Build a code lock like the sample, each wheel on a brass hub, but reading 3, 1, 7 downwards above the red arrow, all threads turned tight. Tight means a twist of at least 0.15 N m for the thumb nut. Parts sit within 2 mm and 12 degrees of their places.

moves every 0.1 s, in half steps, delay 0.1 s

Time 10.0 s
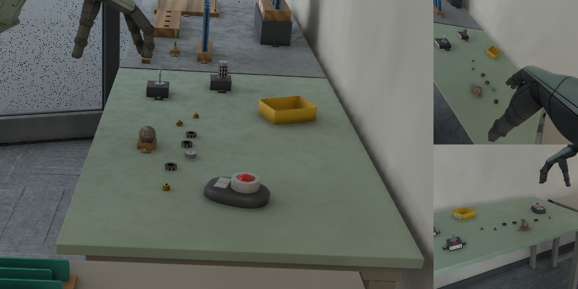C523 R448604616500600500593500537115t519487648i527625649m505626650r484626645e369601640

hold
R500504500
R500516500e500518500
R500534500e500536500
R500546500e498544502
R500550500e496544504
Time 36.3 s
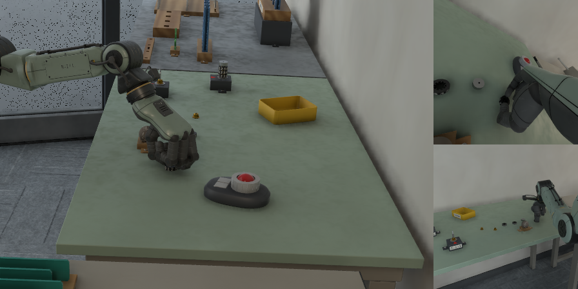C523 R481668614500600500584500445009t522535629i524573631m508552586r487549576e374625655

R502500500t500506497i500493497m500500496r500500497
Rm500500496r500500497
Ri501493497m500500496r500501497
hold
R500492500m500500496r500501497
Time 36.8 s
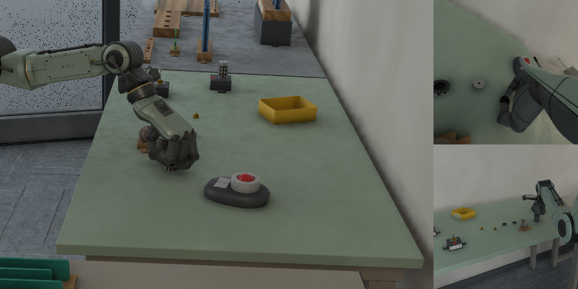C523 R481668614500600500584500445009t522535629i524573631m508553580r487549572e374625655

R500478502
R499448514500496500500m500501497r500501497
R495428532500490500500
R492440572500478500500
R487466607500466502500
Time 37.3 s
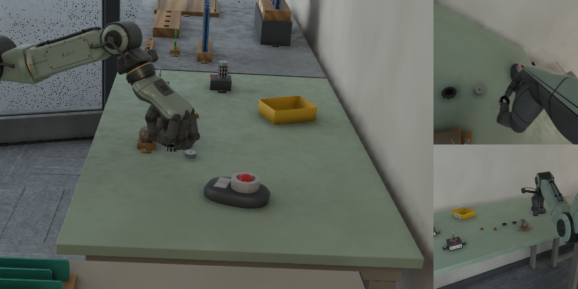C523 R481656619501600500586499450009t522535629i524574631m508553576r486551568e374625656

R485480623500460502500
R485484627500460500500
R485486627502460500500
R485486627502458502500
R485486627502458502500
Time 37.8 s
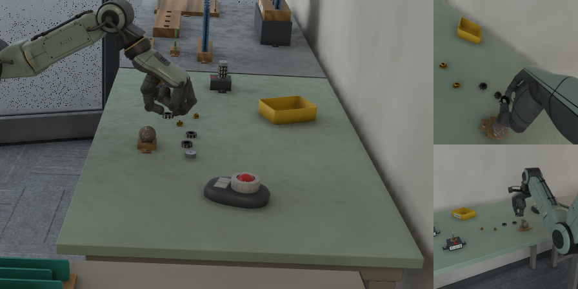C523 R477651652501600499599499485009t522535629i524574631m508554576r486551568e369629665

R485486629502460502500
R485486629502460500500
R485486627502460500500
R485484625502460500500
R485484627502458500500
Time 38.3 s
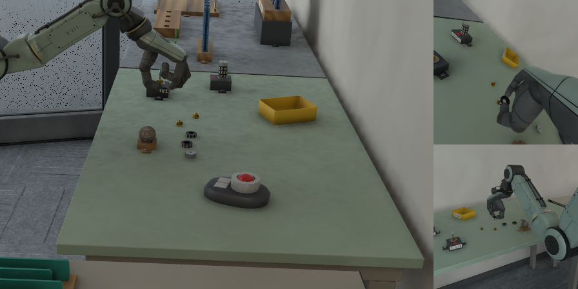C523 R473647687501600499597500522009t522535629i524574631m508554576r486551568e368630673

R485484627502458502500
R485486627502460502500
R485486627502460500500
R485486627502460500500
R486498617502464500500
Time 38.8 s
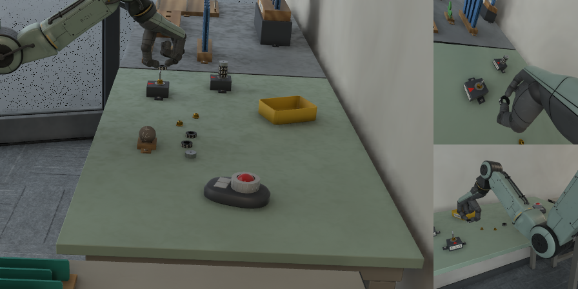C523 R468642725500600499580500560009t522535629i524574631m508554576r486551568e374626685

R489512601504468500500
R493520562504480500500
R496522522
R500516502
hold
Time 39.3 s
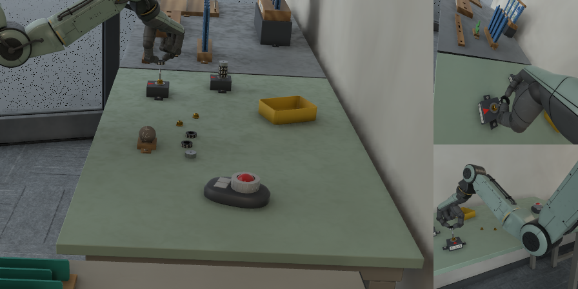C523 R467647739500600500570500572009t522535629i524574631m508554576r486551568e375625689

R500502500500500500500
hold
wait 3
R500502500
R498504500
R498508500500502500500
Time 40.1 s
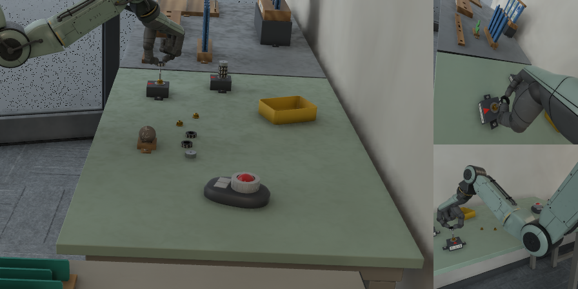C523 R467647739500600500570500572009t522535629i524574631m508554576r486551568e375625689

R500510500
R500510500
R500510500
R500510500
R500510500
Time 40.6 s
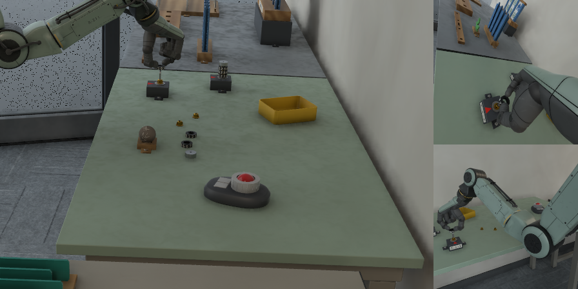C523 R467650739500600500570500571009t522535629i524574631m508554576r486551568e374626689

R500512500
R500512500
R500510500
R500510500
R498510500
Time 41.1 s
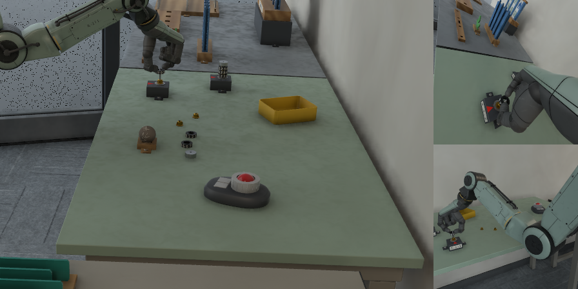C523 R467653739500600500570500571009t522535629i524574631m508554576r486551568e373626689

R498510500
R500512500
R500512500
R500510500
R500510500
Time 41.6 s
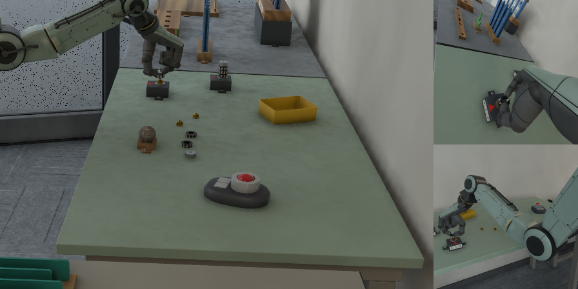C523 R467656739500600500570500571009t522535629i524574631m508554576r486551568e372627688

R500510500
R500510500
R500510500
R500512500
hold
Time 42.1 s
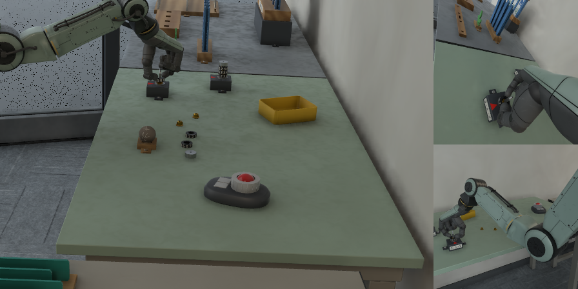C523 R467659739500600500570500571009t522535629i524574631m508554576r486551568e371627688

R498504500
hold
hold
R500500500
hold
hold
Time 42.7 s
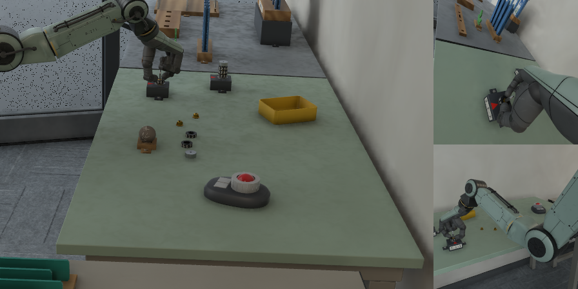C523 R467659739500600500570500571009t522535629i524574631m508554576r486551568e371627688

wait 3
Rt500503499i501496498
Rt501500500i500499500
Rt500499500i500501500
hold
Rt500498500i500502500
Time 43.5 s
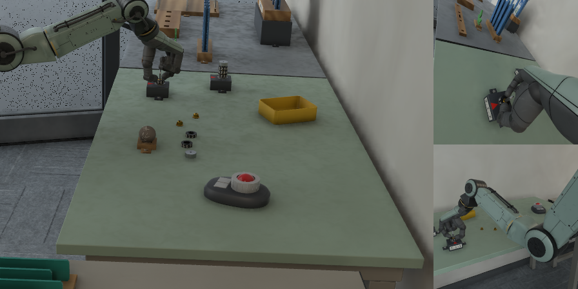C523 R467659739500600500570500571009t522535629i524574631m508554576r486551568e371627688

Rt500497500i499505500m500499503r500499503
Rt500496499i499506499m500500507r500499506
Rt500498499m500500507r500498508
Rt500501500m500500507r500499507
Rm500499506r500499505
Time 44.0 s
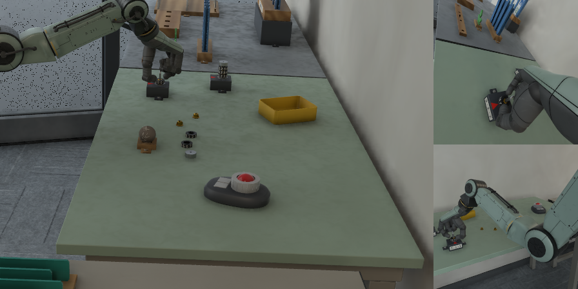C523 R467659739500600500570500571017t522531628i523580631m508553582r487549574e371627688

Rt500501500m500500505r500500503
hold
hold
R500492500t500501500
R500478500t500502499i500498499
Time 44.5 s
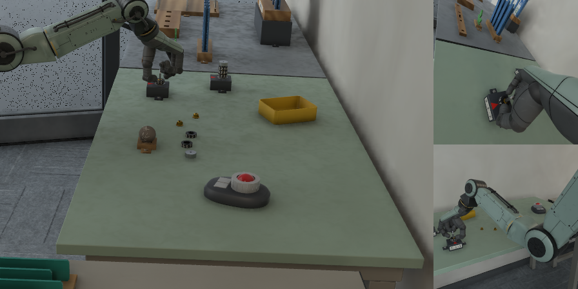C523 R467659739500600500570500571015t522532629i523581630m508553589r487549579e371627688

R500456500t500501500i500499500
R502436496
R512428479504508496500t500502500i500498500m500500499r500500499
R526434456509518491500t500500501i500500501m499500500r500500501
R540468431513526485500t500501499i500498499r500500499
